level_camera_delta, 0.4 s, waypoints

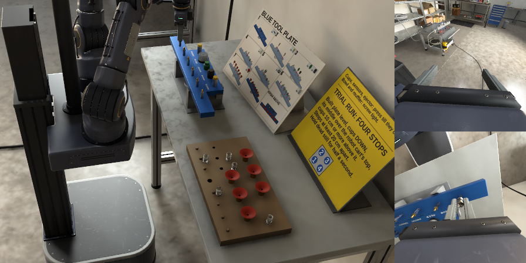R -13 982 1696, 0 100 0, 0 0 100, 17. L -634 805 1795, -75 41 -52, -57 0 82, 110. Base. Camera 1102, 4 66 75, 100 -6 0

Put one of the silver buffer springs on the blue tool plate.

R500520499500500500495 L500500500
